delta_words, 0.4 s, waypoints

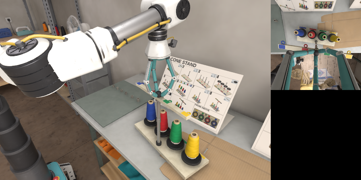R 64 340 552, 1 100 0, 18 0 -98, 12, tips 0 -11 196, 12 8 197, -10 5 197. Base. Camera 630, -3 50 87, 100 6 0

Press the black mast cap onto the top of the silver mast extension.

R right 1 up 3 tipaway 0 open 1t500517494i473485488m525487488 B500500500
